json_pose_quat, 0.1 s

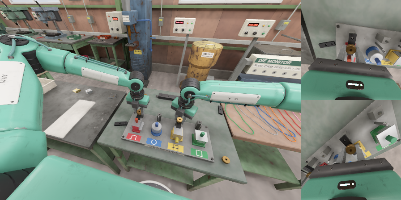R 484 -57 107, 0 0 -100, -45 -89 0, 31. L 484 173 107, -1 0 -100, -6 -100 0, 30. Base. Camera 135 20 558, 70 17 -69, 24 -97 0
{"right": {"position": [0.484, -0.057, 0.107], "rotation": [0.001, 0.972, -0.234, 0.002], "gripper": 0.031}, "left": {"position": [0.484, 0.173, 0.107], "rotation": [0.002, -1.000, 0.029, 0.003], "gripper": 0.030}, "base": [0.000, 0.000, 0.000]}

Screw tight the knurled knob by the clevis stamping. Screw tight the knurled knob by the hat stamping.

{"right": {"rotation": [-0.002, 0.893, -0.450, -0.001], "gripper": 0.026}, "left": {"position": [0.486, 0.172, 0.107], "rotation": [-0.002, -0.965, 0.261, 0.002], "gripper": 0.027}}
